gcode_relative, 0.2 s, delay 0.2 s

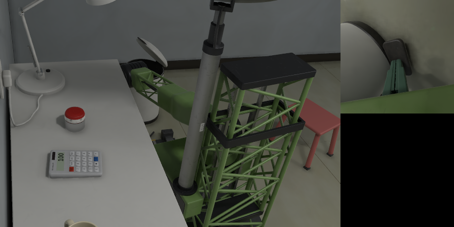R 1087 -45 22, 15 -52 -84, -9 84 -53, 0. Base. Camera -909 822 1650, 69 -43 -58, -44 -89 12

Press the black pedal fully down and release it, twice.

G91 G1 X0.0 Y-0.1 Z-0.5 A0.0 B0.0 C0.0 S0.3
